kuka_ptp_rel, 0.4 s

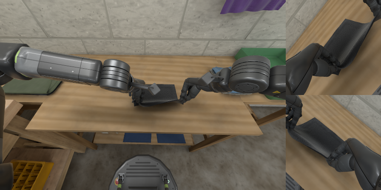R joints 121 68 -110 134 -101 57 -120, 396 -179 889, -18 20 -96, 96 26 -13, 0, tips 15 42 125, 23 52 126, 4 50 125, -13 47 122, -27 49 109. L joints 110 30 -100 125 67 -71 81, 407 18 870, -13 0 -99, -92 37 12, 0, tips 14 -42 125, 26 -49 125, 3 -52 127, -13 -47 122, -28 -49 109. Torso joints 194. Base. Head 0 46. Camera 145 -1 1268, 58 0 -81, 0 -100 0

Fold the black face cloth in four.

R: PTP_REL {A1 0.07, A2 -0.80, A3 0.13, A4 -0.79, A5 0.78, A6 0.55, A7 -0.25}
L: PTP_REL {A1 -0.03, A2 0.05, A3 0.16, A4 -0.72, A5 0.90, A6 0.20, A7 -0.88}
